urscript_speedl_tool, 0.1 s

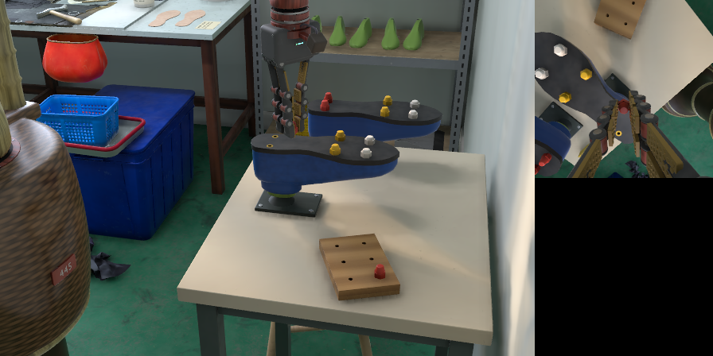R 31 500 1124, 1 100 -1, -84 0 -54, 16. Camera 697, -1 48 88, 100 3 0

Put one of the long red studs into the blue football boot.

speedl(in_tool([-0.147, -0.076, -0.008, 0.02, 0.04, -2.00]), a=5)
rq_move(255)
